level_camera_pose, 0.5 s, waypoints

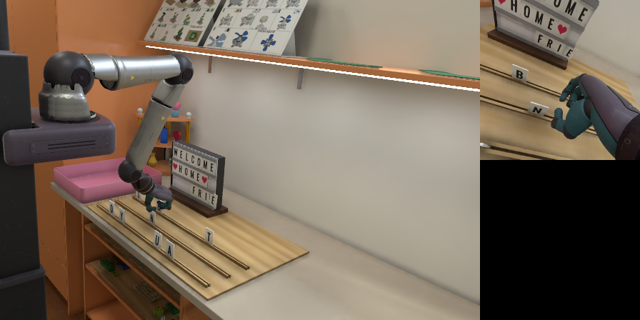R -243 612 1368, -7 97 25, 81 -9 58, 5, tips 18 32 107, 18 62 108, 6 43 74, -10 40 66, -21 40 59. Base. Camera 696, 2 28 96, 100 -8 0
R439653592493597525581491558005t500500500i500500500m500500500r500500500l500500500 B500500500

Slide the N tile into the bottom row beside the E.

R436662596493597524581491558005t500499500r500500499l500500499
